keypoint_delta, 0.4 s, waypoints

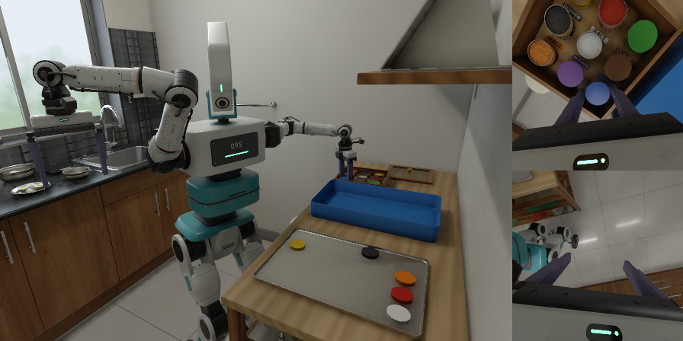R -487 255 757, 0 100 0, -79 0 -61, 128. L 450 566 1480, 8 100 2, 26 0 -97, 62. Base. Camera 614, -1 32 95, 100 3 0

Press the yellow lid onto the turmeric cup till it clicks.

R500500500 L500492500502500492498500508 B500500500
